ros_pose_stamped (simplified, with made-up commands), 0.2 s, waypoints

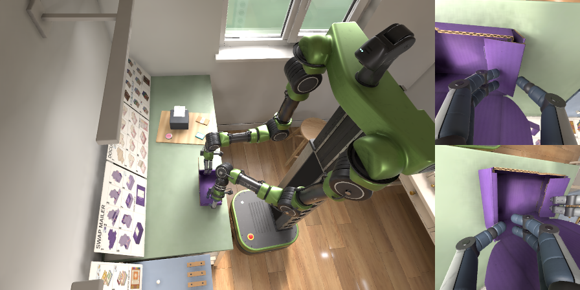R 455 -164 78, 16 53 -84, -4 85 53, 8, tips 0 -11 143, 12 15 147, -12 15 147. L 462 13 72, 28 -1 -96, 13 99 3, 28, tips 0 24 146, 12 -21 145, -12 -21 147. Base. Camera 591 453 1387, -15 -51 -85, -98 18 6
right_pose: {position: {x: 0.4555, y: -0.1641, z: 0.0780}, orientation: {x: 0.004, y: 0.958, z: 0.275, w: 0.082}}
right_gripper: {position: 0.0081}
right_thumb: {thumb_x: 0.0000, thumb_y: -0.0106, thumb_z: 0.1430}
right_index: {index_x: 0.0115, index_y: 0.0146, index_z: 0.1469}
right_middle: {middle_x: -0.0115, middle_y: 0.0146, middle_z: 0.1467}
left_pose: {position: {x: 0.4620, y: 0.0133, z: 0.0716}, orientation: {x: 0.067, y: 0.987, z: 0.004, w: 0.143}}
left_gripper: {position: 0.0278}
left_thumb: {thumb_x: 0.0000, thumb_y: 0.0238, thumb_z: 0.1460}
left_index: {index_x: 0.0115, index_y: -0.0212, index_z: 0.1454}
left_middle: {middle_x: -0.0115, middle_y: -0.0210, middle_z: 0.1466}
base: {forward: 0.0000, left: 0.0000, turn_left: 0.000}

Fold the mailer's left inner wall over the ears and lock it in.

right_pose: {position: {x: 0.4522, y: -0.1635, z: 0.0695}, orientation: {x: 0.005, y: 0.958, z: 0.276, w: 0.077}}
right_gripper: {position: 0.0288}
right_thumb: {thumb_x: 0.0000, thumb_y: -0.0316, thumb_z: 0.1490}
right_index: {index_x: 0.0115, index_y: 0.0142, index_z: 0.1468}
right_middle: {middle_x: -0.0115, middle_y: 0.0142, middle_z: 0.1466}
left_pose: {position: {x: 0.4789, y: 0.0077, z: 0.0634}, orientation: {x: 0.117, y: 0.965, z: 0.088, w: 0.218}}
left_gripper: {position: 0.0254}
left_thumb: {thumb_x: 0.0000, thumb_y: 0.0218, thumb_z: 0.1454}
left_index: {index_x: 0.0115, index_y: -0.0201, index_z: 0.1461}
left_middle: {middle_x: -0.0115, middle_y: -0.0208, middle_z: 0.1468}
base: {forward: 0.0001, left: 0.0000, turn_left: 0.000}
